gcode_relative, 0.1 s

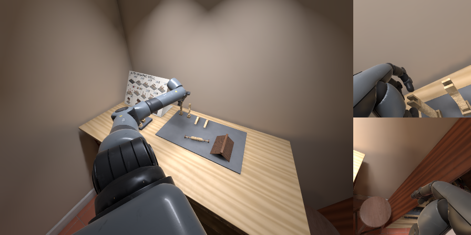R 540 -275 1139, 0 0 -100, 100 0 0, 96, tips 17 -13 122, 29 106 123, 6 107 125, -18 107 121. L 508 725 917, 4 4 -100, -71 -70 -6, 16, tips 17 -24 108, 26 -69 109, 6 -43 75, -13 -40 66. Base. Head 60 39. Camera 93 74 1400, 39 67 -63, 87 -50 0

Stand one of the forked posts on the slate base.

T2 G91 G1 X-0.4 Y-0.5 Z-0.9
